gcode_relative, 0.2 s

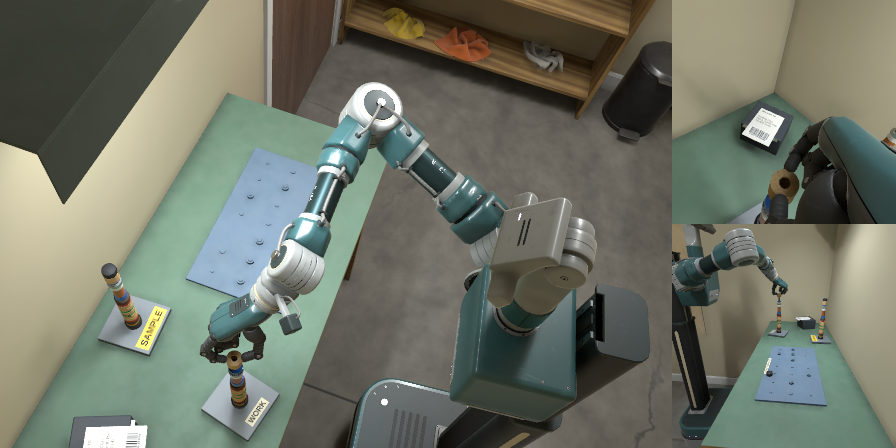R 487 132 273, -10 37 -92, 94 34 3, 13, tips 17 27 107, 17 65 108, 6 45 63, -10 43 56, -22 41 51. Camera 335 460 1332, 3 -52 -85, -97 -22 10

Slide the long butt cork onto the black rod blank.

G91 G1 X0.0 Y0.1 Z0.0 A0.0 B0.0 C0.0 S0.0
